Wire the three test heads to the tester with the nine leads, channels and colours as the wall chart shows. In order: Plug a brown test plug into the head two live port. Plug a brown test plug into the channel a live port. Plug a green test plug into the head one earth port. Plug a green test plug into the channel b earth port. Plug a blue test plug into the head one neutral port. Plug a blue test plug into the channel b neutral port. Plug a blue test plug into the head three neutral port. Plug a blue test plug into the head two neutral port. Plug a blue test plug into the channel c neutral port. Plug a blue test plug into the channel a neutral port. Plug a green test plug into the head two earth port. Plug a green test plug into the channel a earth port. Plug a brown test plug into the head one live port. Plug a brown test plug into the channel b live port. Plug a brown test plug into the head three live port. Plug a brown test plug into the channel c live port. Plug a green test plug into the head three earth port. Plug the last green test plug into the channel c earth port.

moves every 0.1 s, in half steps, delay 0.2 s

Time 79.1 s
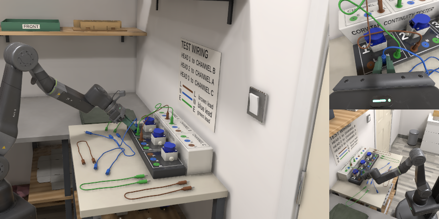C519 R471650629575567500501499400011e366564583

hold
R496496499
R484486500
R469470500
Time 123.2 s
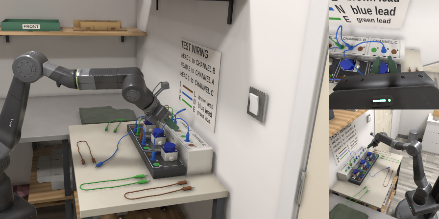C519 R511619561564571530547495412021e382566557

R381514510453478541500
R382538515448478548500
R385548517447478551500
R385552517445478553500
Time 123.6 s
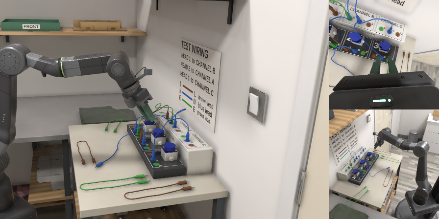C519 R488614559545588513562480424021e369561560

R387554516442478556500
R391558517442480558500
R406564513446482555500
R424568509451484552500
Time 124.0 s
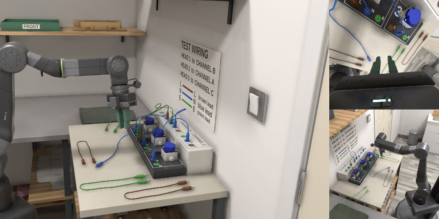C519 R463625562509597478581480444021e367561565

R451566502459490543500
R476560496471496532500
R487542489484500518500
R488522485
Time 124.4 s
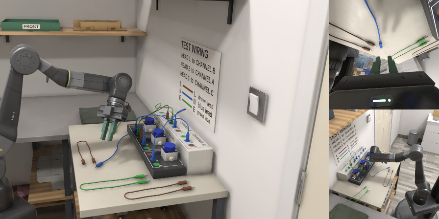C519 R447639564480581445591495459021e375564574

R490508486
R494504491
hold
hold
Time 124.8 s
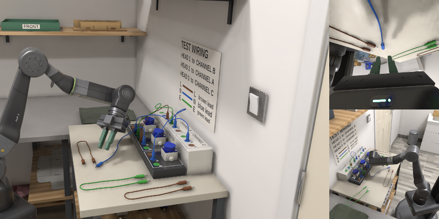C519 R445646561473575439591500459021e379567576

hold
R491520490504500499505
R487540481506500499500
R487548481506500499500
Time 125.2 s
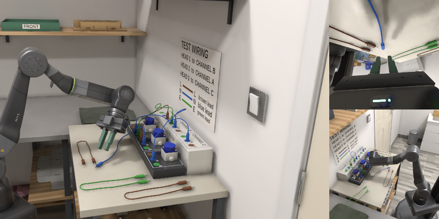C519 R445646560473575440591500459021e379566576

R490546486506500499500
R494538491
R495526497500500498474
R498512499500500498500
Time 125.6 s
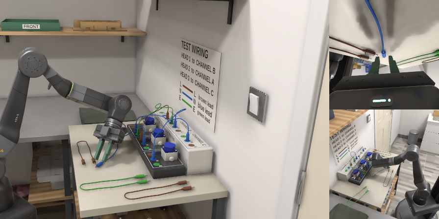C519 R443657556474578443591501459026e379566574

hold
hold
R498498500
hold
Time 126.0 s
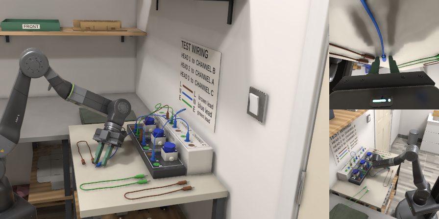C519 R443659556474578443591500459015e380567575

hold
hold
hold
R499484502
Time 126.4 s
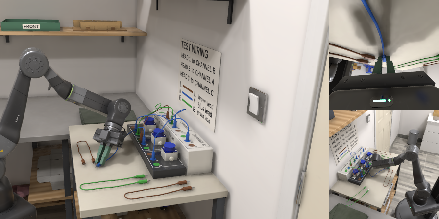C519 R443659556474578443591500459011e380567575

R500466506501500498500
R502446510508500490500
R506430515515502478500
R512412522522502465500
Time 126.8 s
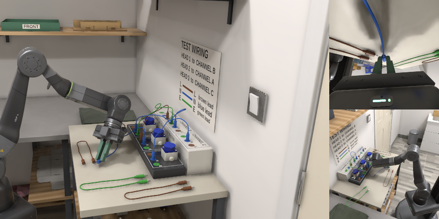C519 R443655557476579444591499459012e379566574

R518400529528502458500
R523394535536500454500
R529392542540500453500
R536398553540500455500
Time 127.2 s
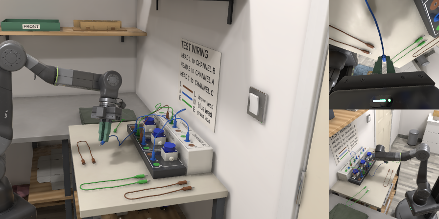C519 R447635563498592460588482456012e363560568

R545408565539498459500
R554420575540498463500
R560428584541498465500
R564438589542496469500
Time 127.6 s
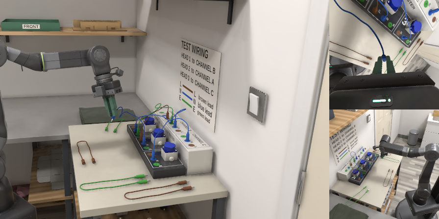C519 R456614575529595488580469449012e349557562

R565446593541496473500
R567452594541498475500
R570456598540498478500
R571464600539496482500
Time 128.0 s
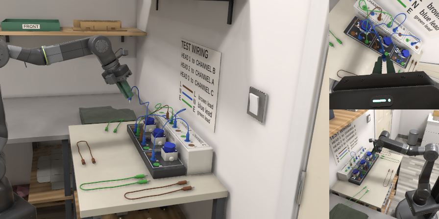C519 R470600595549585517574469441012e351557563

R571474602537496484500
R571492600536498489500
R570514598533498494500
R560554584525500502500
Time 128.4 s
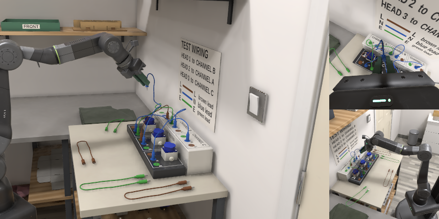C519 R485593616559570540572477434012e360559568

R548588568521502509500
R539602554517504510500
R534600545511504512500
R527582534507502511500
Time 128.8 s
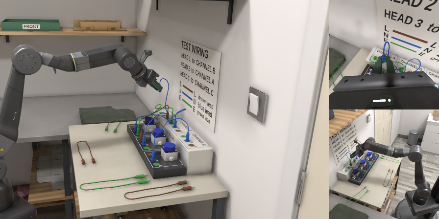C519 R498605633558563552572492431012e373564575

R522560523504502507500
R511534512
R501520506
R499506502
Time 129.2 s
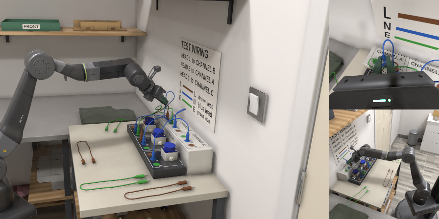C519 R504621640554564554570500429012e383570581

hold
hold
hold
R492514494
R489530490
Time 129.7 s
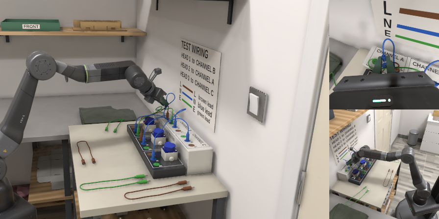C519 R504623641555564554570500429012e384570581

R492528494
R495518497
R498516499
R498516499
